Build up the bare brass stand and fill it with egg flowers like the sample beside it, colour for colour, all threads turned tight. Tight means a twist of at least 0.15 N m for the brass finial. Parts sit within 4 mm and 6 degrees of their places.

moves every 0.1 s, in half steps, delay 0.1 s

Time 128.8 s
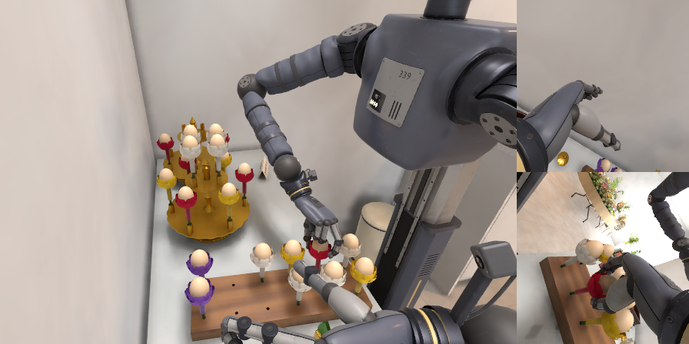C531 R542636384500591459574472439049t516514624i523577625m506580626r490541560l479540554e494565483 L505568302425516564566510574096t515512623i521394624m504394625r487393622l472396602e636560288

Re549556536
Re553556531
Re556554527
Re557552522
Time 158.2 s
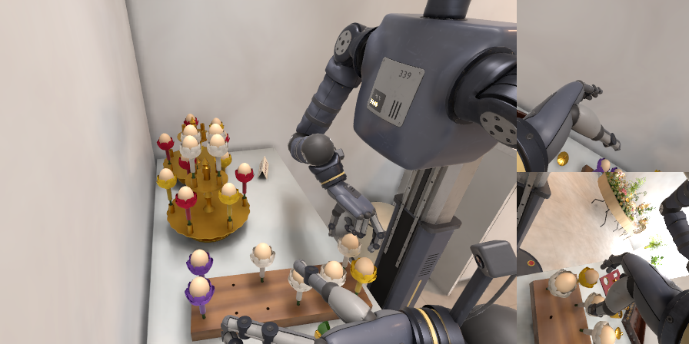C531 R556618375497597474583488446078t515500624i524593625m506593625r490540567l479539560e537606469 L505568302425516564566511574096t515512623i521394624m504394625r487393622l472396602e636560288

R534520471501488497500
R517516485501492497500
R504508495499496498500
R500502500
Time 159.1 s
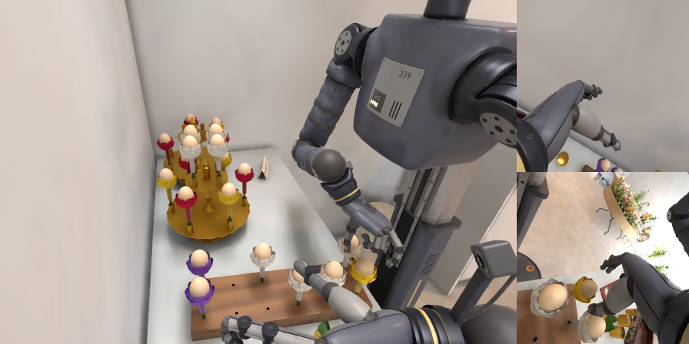C531 R564623368502597475588486454073t515502624i524590625m506591625r490540567l479539560e539607461 L505568302425516564566511574096t515512623i521394624m504394625r487393622l472396602e636560288

R499550503t500505500i500494500m500495500
R498540501t500505500i500494500m500495500
R500530500t500505500i500495500m500495500
R500518500t500505500i500499500m500495500
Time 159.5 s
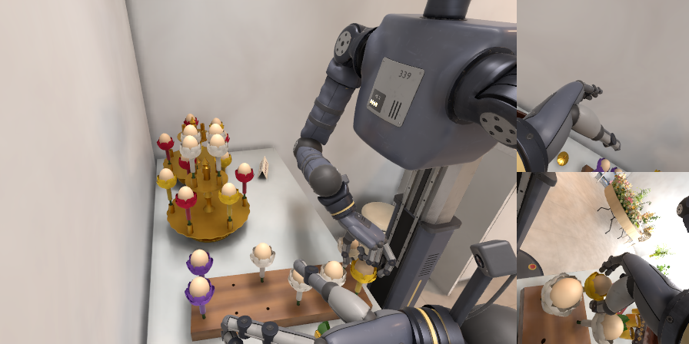C531 R564633368502597475588486454060t515509624i524582625m507584625r490540567l479539560e541608464 L505568302425516564566511574096t515512623i521394624m504394625r487393622l472396602e636560288

R500510500t500504500m500495500
Rt500504500m500501500
Rt500503500i500498500m500499500
Rt500505500i500496500m500498500r500500497l500500498
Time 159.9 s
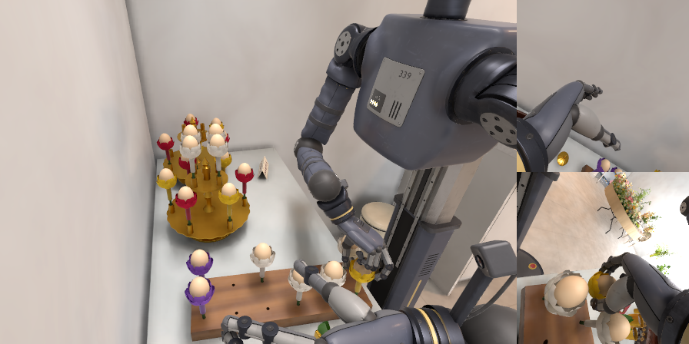C531 R564635368502597475588486454054t515512624i524581625m507581625r490540567l479539560e541608465 L505568302425516564566511574096t515512623i521394624m504394625r487393622l472396602e636560288

Rt500503500
Rt500505500i500496500m500495500l501500497
Rr500500497
Rt501506500l501501498
Rr500500497l500500498
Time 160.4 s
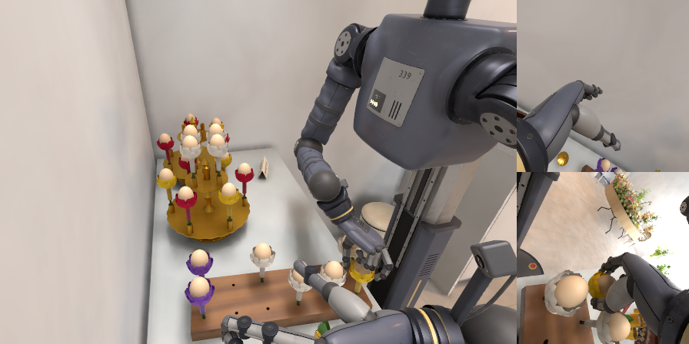C531 R564635368502597475588486454050t515514625i524578625m507580625r490540563l479539556e541608465 L505568302425516564566511574096t515512623i521394624m504394625r487393622l472396602e636560288

Rr500501498l500500498
Ri499497500r500501498l500501498
hold
R500486500
R500464500r500501499
R497442502500504500500
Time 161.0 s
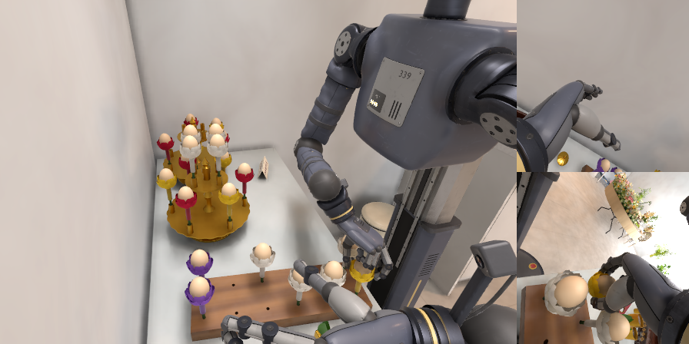C531 R564634368502597475588486454049t515514625i523577625m507579625r490541560l478541554e541608465 L505568302425516564566511574096t515512623i521394624m504394625r487393622l472396602e636560288

R492430507502508499500e494498490
R473426518500514500500e490496503
R452428533500520500500e482492520
R435434548500522500500t499506499i500497500m500496499e472488535
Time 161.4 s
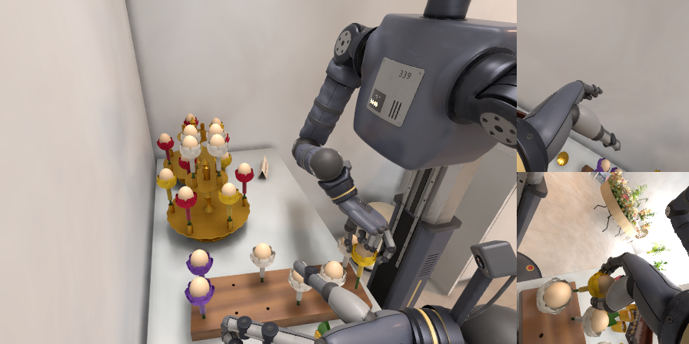C531 R561620370500597475585486449048t516515625i523577625m507579625r490541559l478541554e539607464 L505568302425516564566510574096t515512623i521394624m504394625r487393622l472396602e636560288

R426442555500520500500e470486543
R421448558500520500500
R422452560502520499500
R423456562502520499500
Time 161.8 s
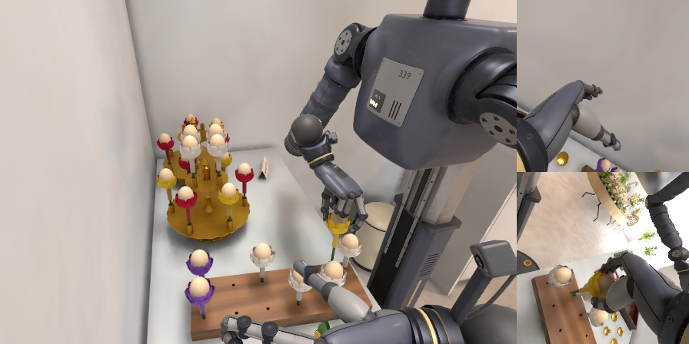C531 R548609380497597475577486437047t515515624i524576626m507578625r490541559l478541554e533604473 L505568302425516564566511574096t515512623i521394624m504394625r487393622l472396602e636560288

R422458565500520500500
R422458569501520502500e483472561
R425458570501520502500
R428460571500522500500
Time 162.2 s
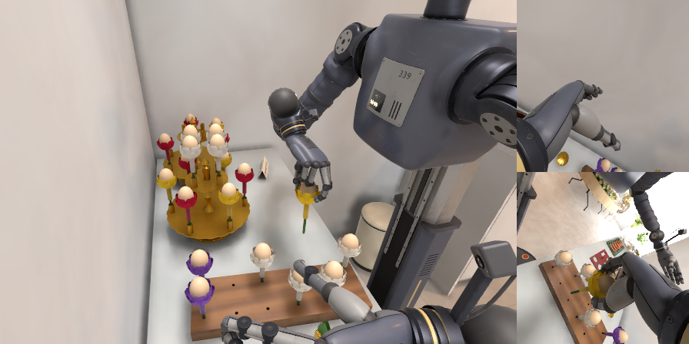C531 R529598396493597476565486425047t515516624i524576626m507578625r490541559l478541554e528598486 L505568302425516564566510574096t515512623i521394624m504394625r487393622l472396602e636560288

R430460574500522500500
R434458576502522499500
R435458578502524499500e504464562
R438458581501526502500e513464562
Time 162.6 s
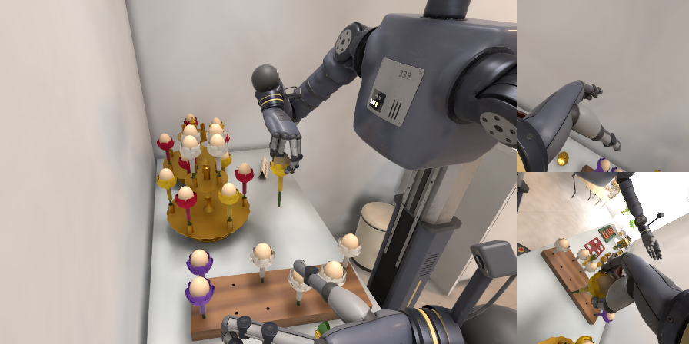C531 R516590410490597477554486417046t515516624i524576626m507578625r490541559l478541554e526590501 L505568302425516564566511574096t515512623i521394624m504394625r487393622l472396602e636560288

R442460583501526502500e518462562
R442460583500526500500t501506500i500497500m499496500e520462558
R441462586502528499500e523464551
R441464586502528499500e524468544
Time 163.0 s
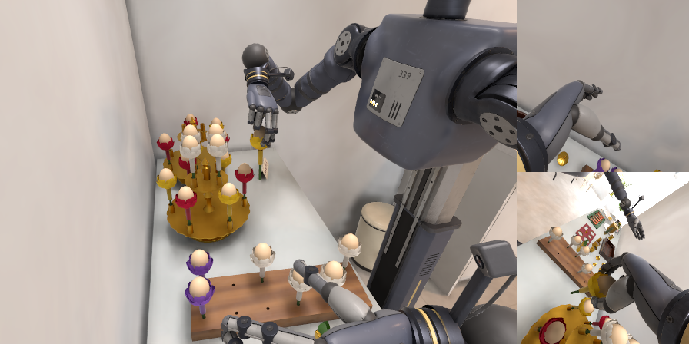C531 R501580430485597480534486407046t515516624i524576626m507578625r490541559l478541554e530582514 L505568302425516564566511574096t515512623i521394624m504394625r487393622l472396602e636560288

R441466586500530500500e524474537
R441468586501530502500e522478529
R440472587503530501500
R434478585503530501500
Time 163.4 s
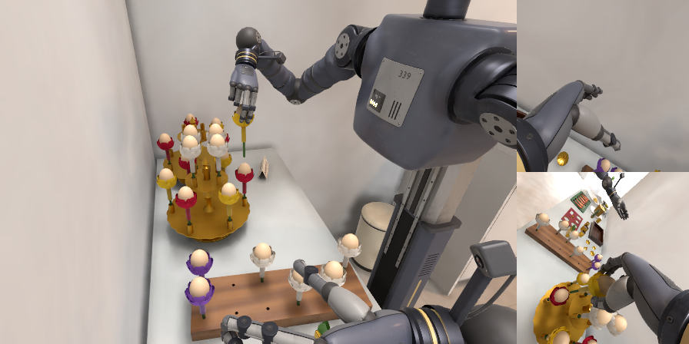C531 R488572449481597483513485402045t515516625i524575626m506577625r490541559l478541554e536576522 L505568302425516564566510574096t515512623i521394624m504394625r487393622l472396602e636560288

R431482583500532500500
R427486580500532500500
R424492580502532499500t499506499i500498499
R422496576503532501500
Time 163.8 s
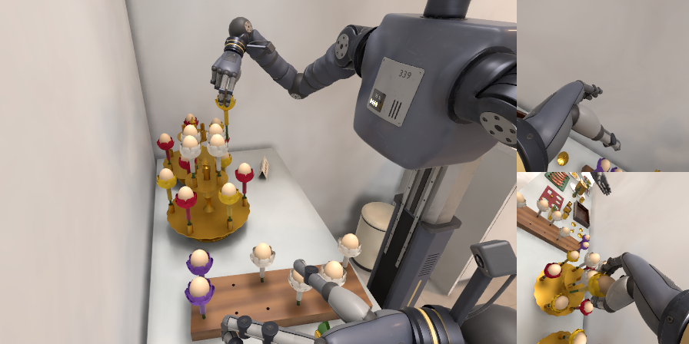C531 R473568467478597488490485402045t515516625i524575626m506577625r490541559l478541554e537572526 L505568302425516564566511574096t515512623i521394624m504394625r487393622l472396602e636560288

R420500573501530502500
R417506572501530502500
R416512570503532501500
R415516569503532501500
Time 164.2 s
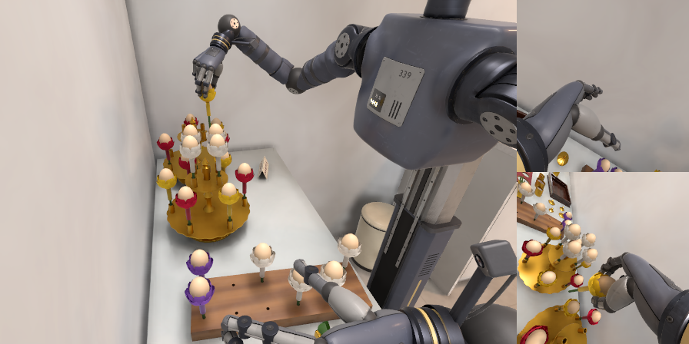C531 R456568484476597493468486406044t515517624i524575625m506577625r490541559l478541554e535568527 L505568302425516564566511574096t515512623i521394624m504394625r487393622l472396602e636560288

R414522567501530502500
R415526564501530502500
R417532563501532502500
R418540562501532502500
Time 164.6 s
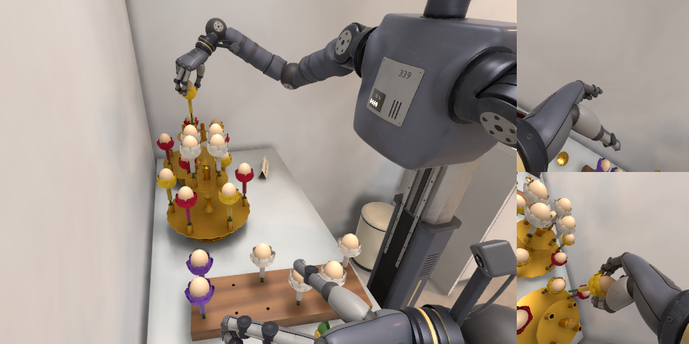C531 R438572499476597499447486416044t515517624i524575625m506577625r490541559l478541554e529564527 L505568302425516564566511574096t515512623i521394624m504394625r487393622l472396602e636560288

R420548561501532502500
R423554559501532502500
R429562556501532502500
R438574548503530501500
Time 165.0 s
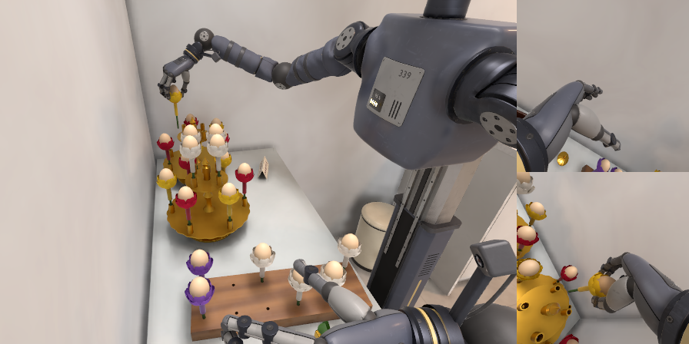C531 R423580512476597504431486429044t515517624i524575625m506577625r490541559l478541554e521563522 L505568302425516564566511574096t515512623i521394624m504394625r487393622l472396602e636560288

R448582542503528501500
R460580531501526502500
R473576518501520502500
R486562508503514501500
